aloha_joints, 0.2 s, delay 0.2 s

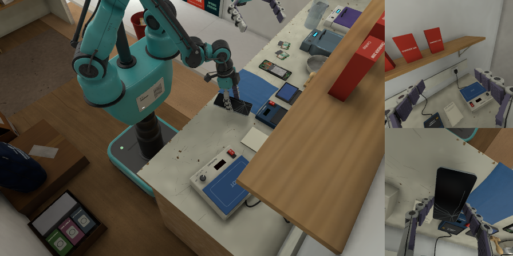R joints -43 33 149 -9 73 29, 454 158 89, 32 8 -94, -25 97 0, 74. L joints 13 -26 100 66 44 110, 509 124 501, 84 -45 -29, -46 -88 3, 116. Torso joints 228. Camera 747 -493 916, -35 44 -83, 78 63 1
[0.221, -0.446, 1.750, 1.143, 0.760, 1.918, 1.00, -0.743, 0.579, 2.598, -0.161, 1.272, 0.510, 0.64, 0.228]

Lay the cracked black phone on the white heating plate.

[0.222, -0.445, 1.750, 1.141, 0.759, 1.920, 1.00, -0.467, 0.490, 2.478, 0.035, 1.273, -0.079, 0.51, 0.228]
